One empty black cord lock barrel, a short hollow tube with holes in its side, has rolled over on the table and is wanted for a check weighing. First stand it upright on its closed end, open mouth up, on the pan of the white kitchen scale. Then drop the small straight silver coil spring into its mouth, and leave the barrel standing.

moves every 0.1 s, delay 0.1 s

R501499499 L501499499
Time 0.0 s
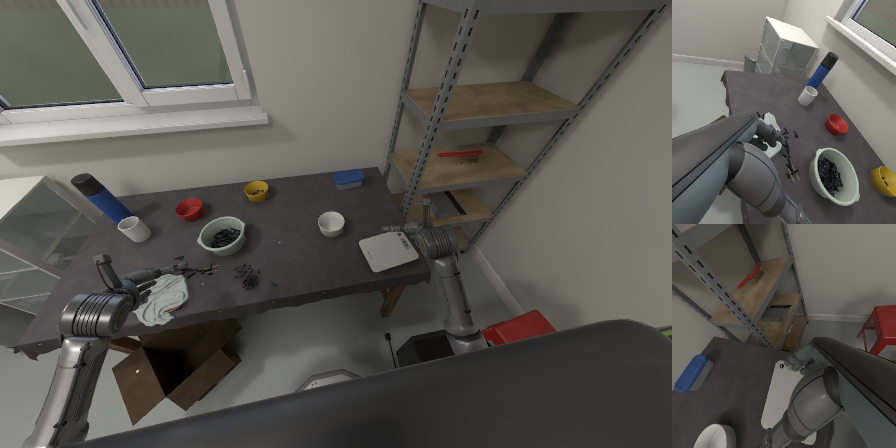C551 R556655375447563557585540534114t518487647i525624648m505625649r485625645l467623622e583658265 L374649333526560576593464497114t518513647i525376648m505376649r485375645l467377622e377645214

Lm500502500
Li498500500m500523498r500513501l500503501
Li495500500m500552482r500549492l502526508
Li494500499m502565454r502570465l507563495
Li495500499m503548449r503561437l509573462
Lm502521462r503530444l505547445
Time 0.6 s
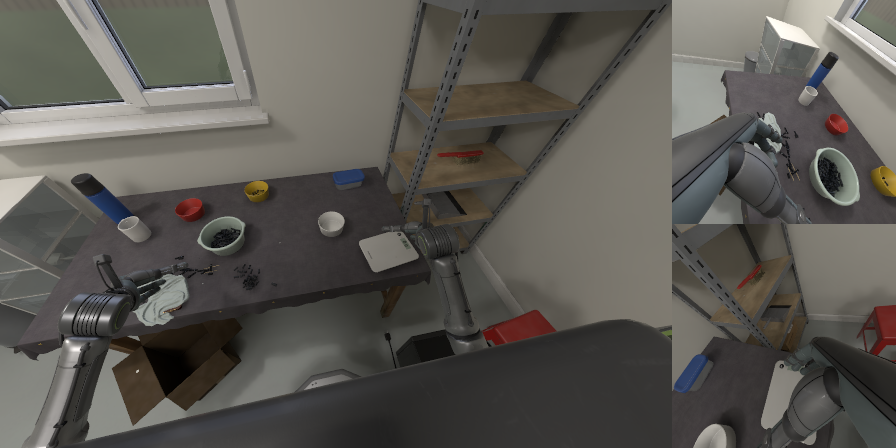C551 R556655374447563557585540534114t518487647i525624648m505625649r485625645l467623622e583658265 L374649333526560576593464497085t518513647i519377648m506443609r487446611l472439618e377645214

Ll502515454
Lm500502492l500500482
Lm500501495r500500497l501500498
Ll501500498
hold
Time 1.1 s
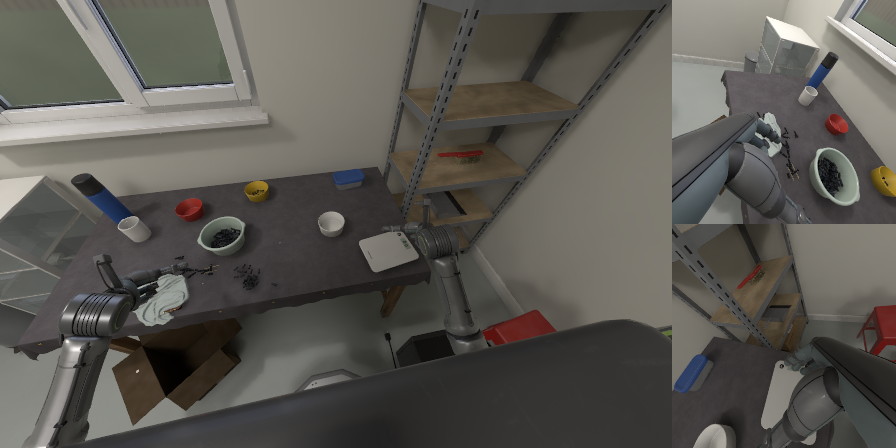C551 R556655375447563557585540534114t518487647i525624648m505625649r485625645l467623622e583658265 L374649333526560576593464497083t518513647i518376647m507449590r488453580l474454575e377645214

Rm500499500
Ri498500500m500486501r500492501l500499501 Ll500500498
Ri495500500m500449484r500462497l502479507
Ri494500499m502432456r502428468l506443500
Ri495500499m503446446r503435443l509426469
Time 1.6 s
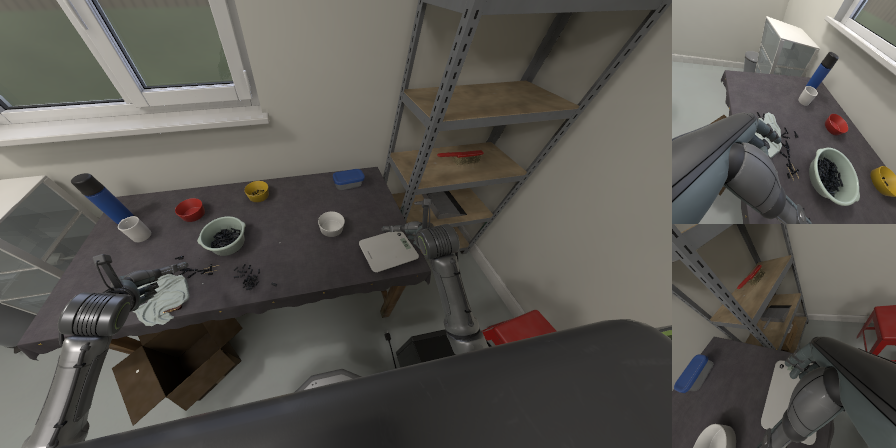C551 R556655374447563557585540534102t518487647i522624648m504590643r485601645l468611627e583658265 L374649333526560576593464497083t518513647i518376647m507449589r488453579l474454571e377645214

Rm502476459r503464440l506447446
Rr502492464l502480452
Rm500498492l500499474
Rm500500495r500499496l501500495
Rr500500498l501500496
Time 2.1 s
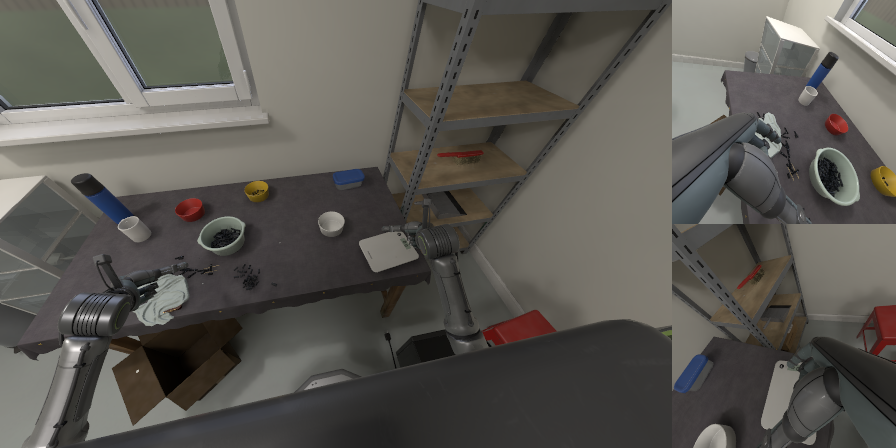C551 R556655374447563557585540534082t518487647i518624647m507551590r488548580l474546573e583658265 L374649333526560576593464497083t518513647i518376647m507449589r488453579l474454571e377645214

hold
R500500499l500500498 L500500499
R500505499l500500499e499505501 L500504499e500505501
R500512499e499513501 L500512499e500513501
R501522499e500521500 L501521499e501522501
R501530499e499527498 L501529499e504528500
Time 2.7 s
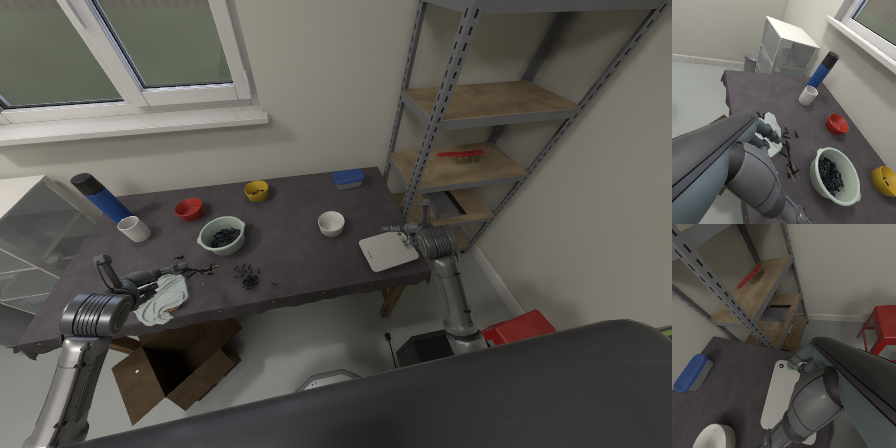C551 R556656374447563557585540534083t518487647i518624647m507552589r488548579l475546571e582660265 L373651333526560575593464497083t518513647i518376647m507449589r488453579l474454571e377647214

R501533499e499529497 L501532500e505531499
R501532499e499529498 L501531499e503531500
R501530499e500529499 L501530499e502530500
R501528499e500529501 L501528499e501529501
R501528499e500529501 L501527499e500529501
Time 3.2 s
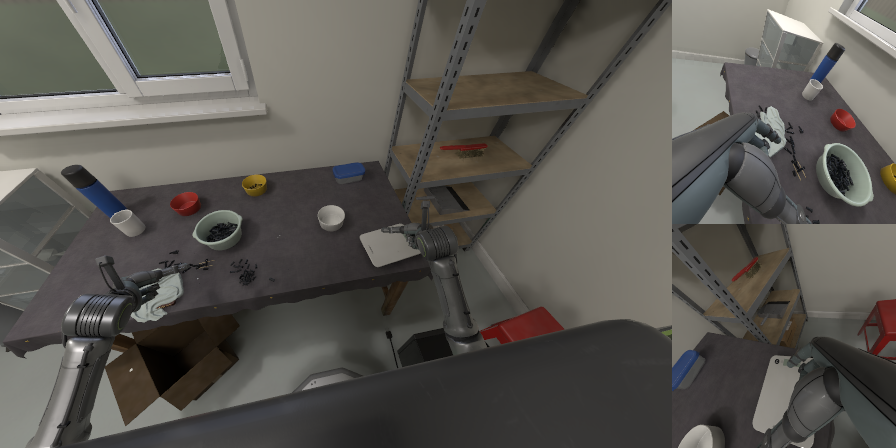C550 R556656372447563557585540534083t518487647i518624647m507552589r488548579l475546571e583659262 L374651330526560576593464497083t518513647i518376647m507449589r488453579l474454571e379646211

R500528499e500529501 L501527499e500529501
R500528499e500529501 L501527499e500529501
R500525499e500528503 L500525499e498528502
R501519500e502525506 L500519499e495524504
hold
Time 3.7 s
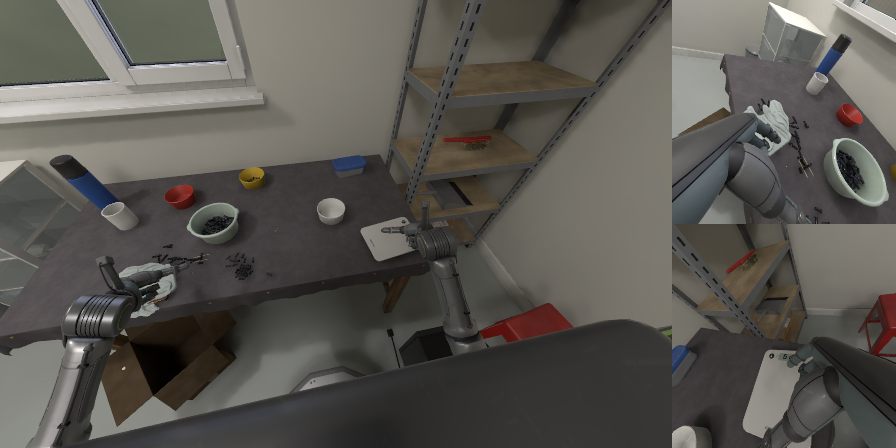C550 R560657372447563557585540534083t518487647i518624647m507552589r488548579l475546571e586659261 L377651330526560576593464497083t518513647i518376647m507449589r488453579l474454571e381647211

hold
hold
hold
hold
R500500499
hold
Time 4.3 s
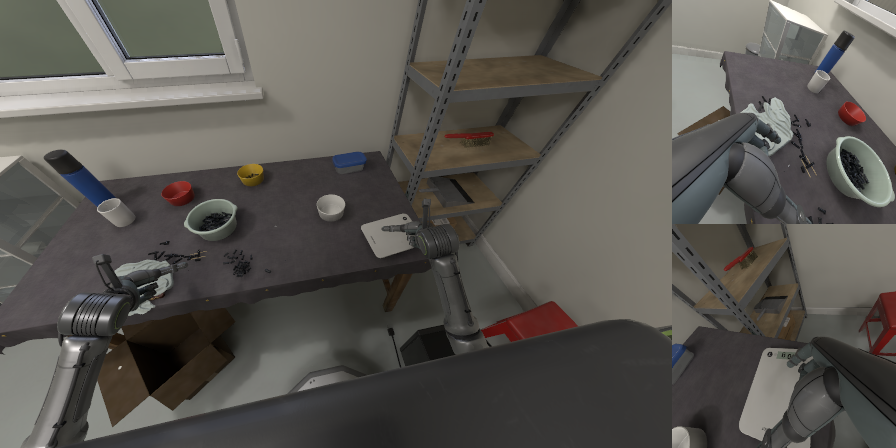C550 R556657371447563557585540535083t518487647i518624647m507552589r488548579l475546571e583660262 L373652328525560576593464498083t518513647i518376647m507449589r488453579l474454571e378647210

hold
hold
hold
Rt500503501i500490502 L508501502500503502500t500497501i500510502
Rt500507501i500487502 L515504504500507504500t500493501i500513502
Rt500510501i500485501 L523506507499513507500t500490501i500515501
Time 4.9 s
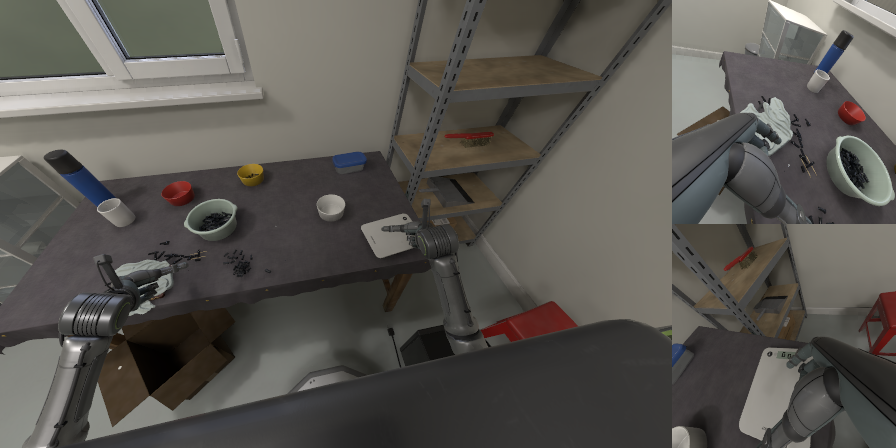C550 R555657371447563557585540535076t518490648i518616649m507552589r488548579l475546571e583660262 L375652328526561575594465495076t518510648i518384649m507449589r488453579l474454571e380648210

Rt500511500i500488500 L528507508499519509500t500489500i500512500
Rt500510500i500489499 L530508509499524512500t500490500i500511499
Rt500510500i500489494 L530508510499527514500t500490500i500511494
Rt500510500i500489488 L529508510498529515500t500490500i500511488
Rt500510496i501490484 L528508510498530515500t500490496i501510484
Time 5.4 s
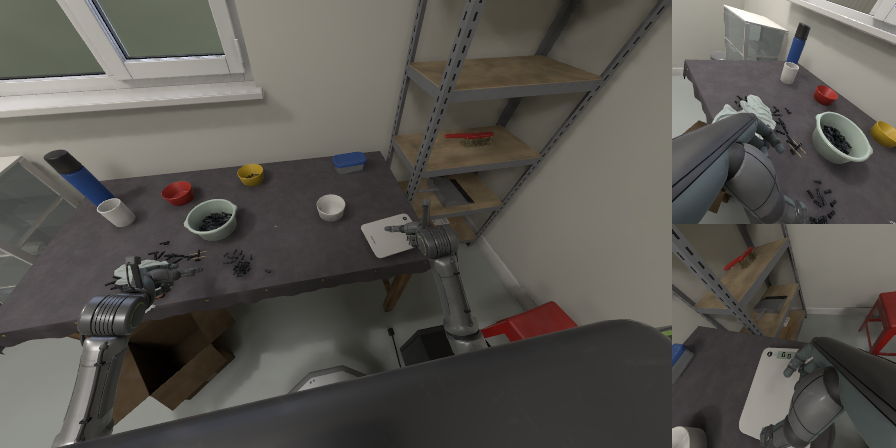C550 R555657371447563557585540535049t518506648i518595643m507552589r488548579l475546571e583660262 L386656332537567564592480467049t518494648i518405643m507449589r488453579l474454571e388652211

Rt500511489i501491486 L528507509498530515500t500489489i501509486
Rt500511484i501491492 L527507509498530514500t500489484i501509492
Rt501509484i501490497 L526506509499530515500t501491483i501510497
Rt501509489i501490499 L525506509499530515500t501491489i501510499
Rt501509495i500495500 L525506509499530515500t501491495i500505500
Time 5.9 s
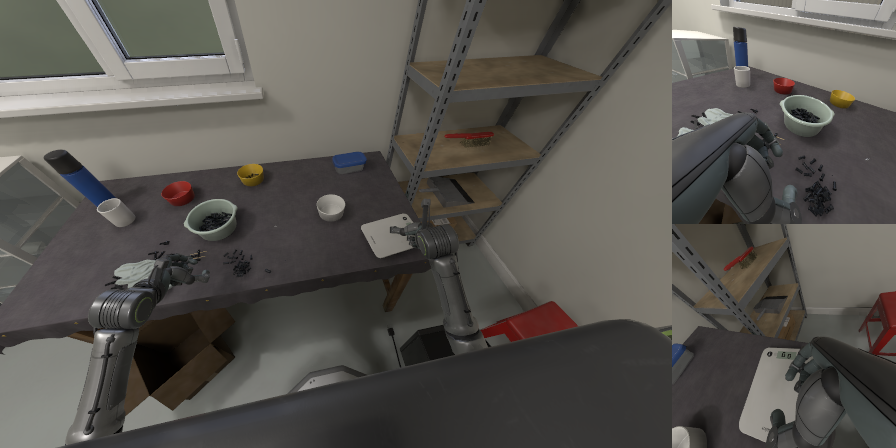C550 R555657371447563557585540535027t519522631i520582630m507551589r488548579l475546571e583660262 L396659335545577546577494436027t519478631i520418630m507449589r488453579l474454571e389654214

Rt501510498i501495500 L525506508498530515500t501490499i501505500
Ri501496500 L526506509498530515500i500504500
Rt501506500 L526507509498530515500t501494500
Rt500501500i500499499 L526507509498530515500t500499500i500501500
Rt500501499i500495498m500501498r500500499l500501499 L526507509498530515500t500499499i501505498m500499498r500499498l501499499
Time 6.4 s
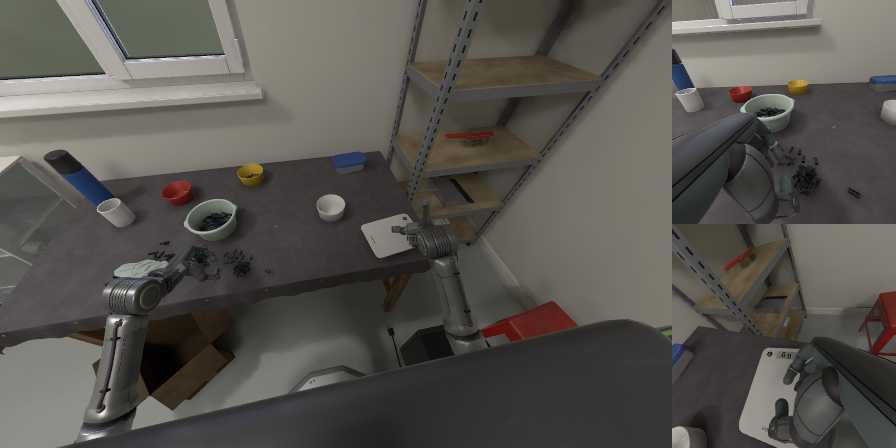C550 R555657371447563557585540535012t520534628i521575630m507551589r488548579l475546571e583660262 L406663338542587526545505411012t520466628i521425630m507449589r488453579l474454571e391655221

Rt500498500i500499500m500501500r499500500l500501500 L527508508498530515500t500502500i500501500m500499500r500499500l501499500
Rt501502500 L528508508498530515500t500498500
Rt500502500i500499500m500500501 L529509509498530514500t500498500i500501500m500500501r500500501
Rt501508497i501493497m500500498r500500497l501500498 L530510509498530515500t501492497i501507497m500500497r500500498l500500498
Rt500502500i499500500m501500500r501500500l501499500 L532511509498531515500t500498500i500499500m500500501r500501500l500501500
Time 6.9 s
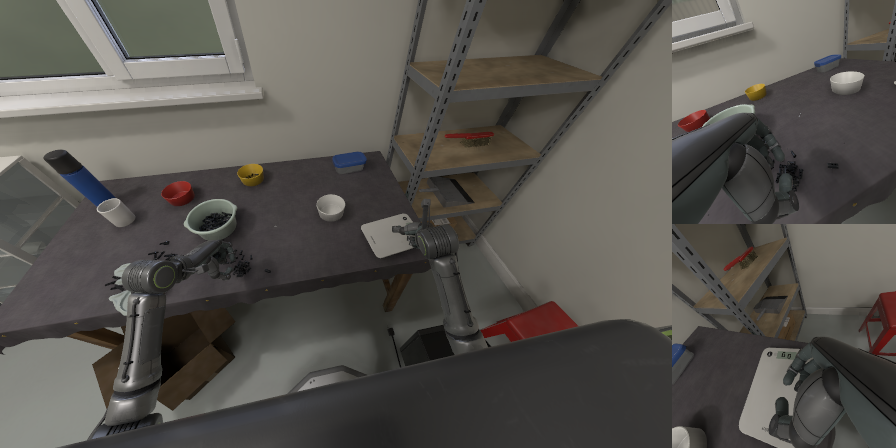C550 R555657371447563557585540535008t521536627i522572629m507552588r488548578l474547571e583660262 L417667341529595507501507400008t520464627i521428629m507448588r488452578l475453571e400657236

Rt500502500i500499500 L533512509498530515500t500498500i500501500m500500501
Rt499499502i499504502m500500502 L533513509498528514500t500501502i499496502r500500501l500500501
Rt500499501 L532514509498525512500
L528515507499519509500
L523514505
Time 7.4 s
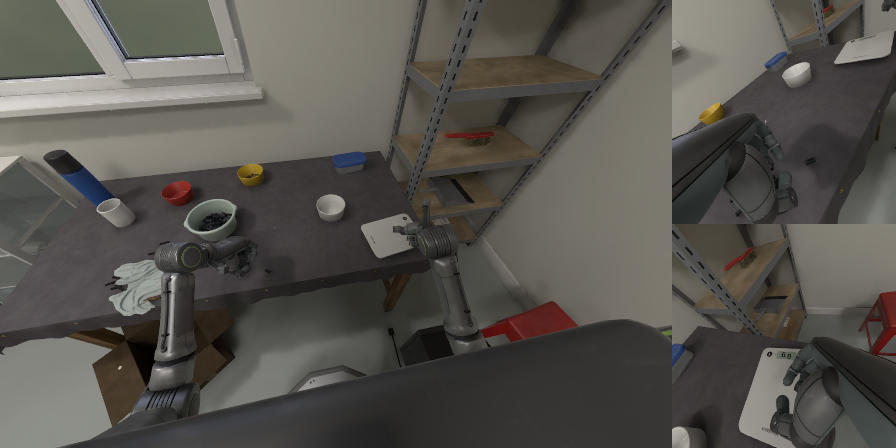C550 R555657371447563557585540535008t521537628i521574630m507552589r489548579l475546571e582660262 L429673344512599496464501407008t521462628i521426630m507448588r488452578l474453571e414658248

L514510503500506503500
L507505501500502501500
hold
hold
hold
hold
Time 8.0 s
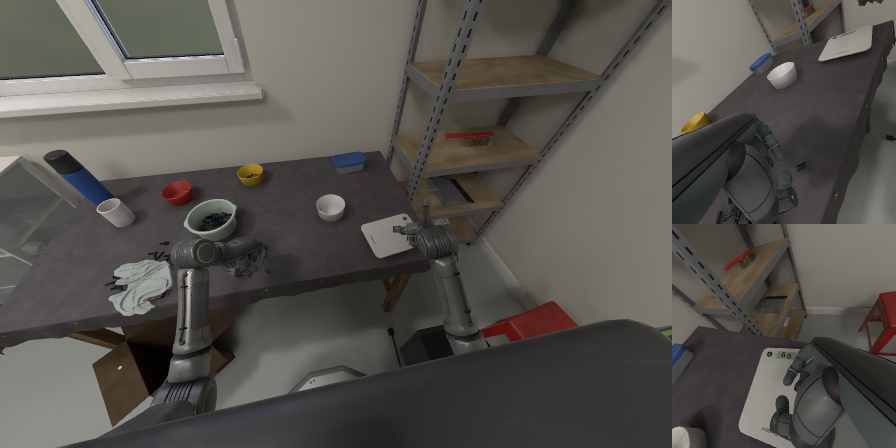C550 R555657371447563557585540535008t521537628i521574630m507552589r489548579l475546571e583660262 L432676345509599496459500409008t521462628i521426630m507448588r488452578l474453571e419658249

hold
R500498499 L500499499
R500498498
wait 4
L501500499t500502500i500498500
L502502499
L503503499t500502500
L504504499
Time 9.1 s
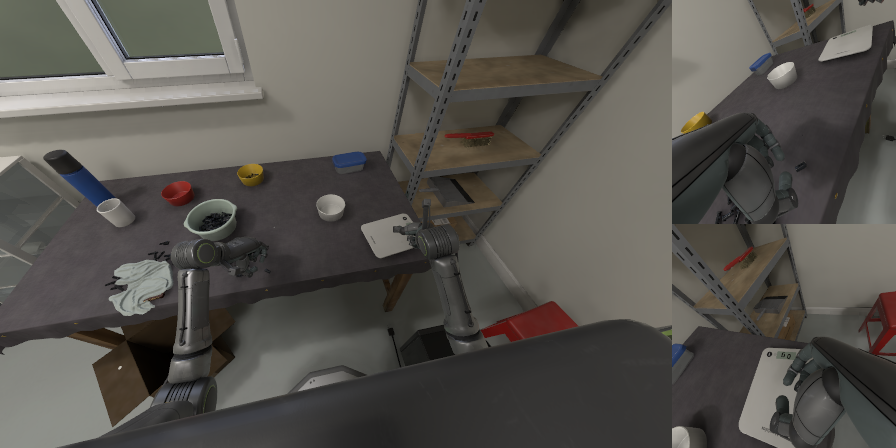C550 R555657371447563557585540535008t521537628i521574630m507552589r489548579l475546571e583660262 L433676345510599496459500409010t521464628i521424630m507448588r488452578l474453571e420658249

L504504499500499500500
L504505499
L504505499
L504506499
L504506499
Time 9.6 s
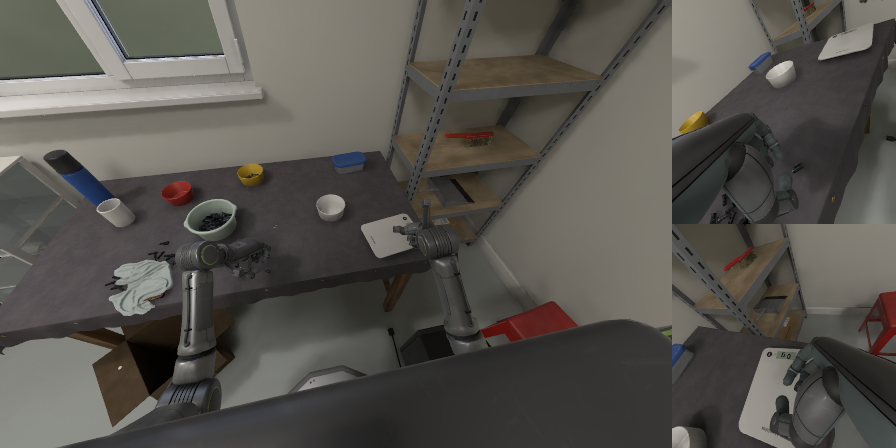C550 R555657371447563557585540535008t521537628i521574630m507552589r489548579l475546571e583660262 L434678345510599496460500408011t521464628i521424630m507448588r488452578l474453571e422659248

L504506499500499500500
L504505499
L504505499
L504505499
L504505499
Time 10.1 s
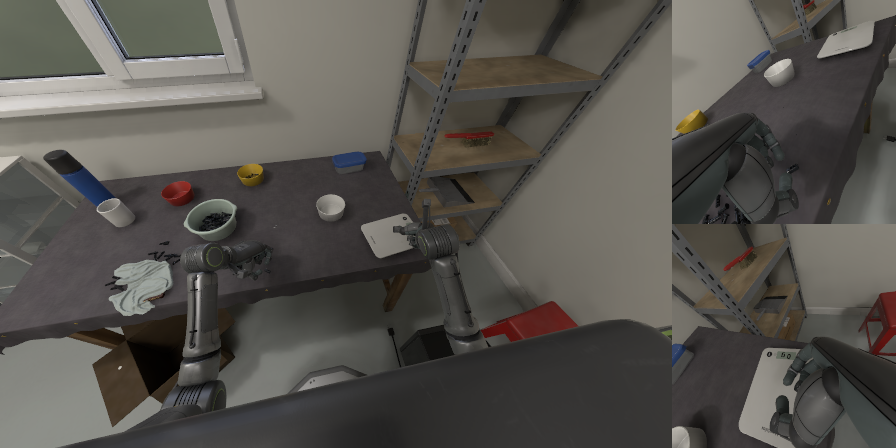C550 R558653370446563556584540535008t521537628i521574630m507552589r489548579l475546571e586656261 L439677343510599496462500408011t521464628i521424630m507448588r488452578l474453571e429655245

L504505500
L503505500
L502506500
L501506499
L501507499
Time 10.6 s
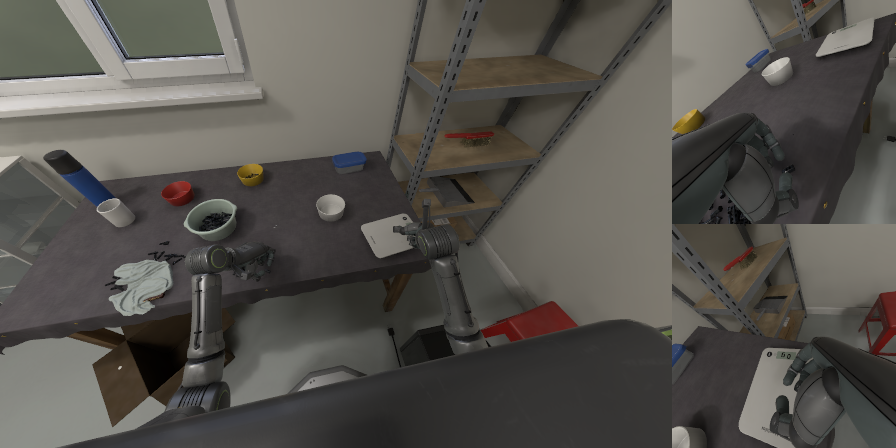C550 R558653370446563556584540535008t521537628i521574630m507552589r489548579l475546571e586656261 L440679343510599496462500408011t521464628i521424630m507448588r488452578l474453571e431655245

L500507499
L500507499
L500506499
L500506499
L500506499
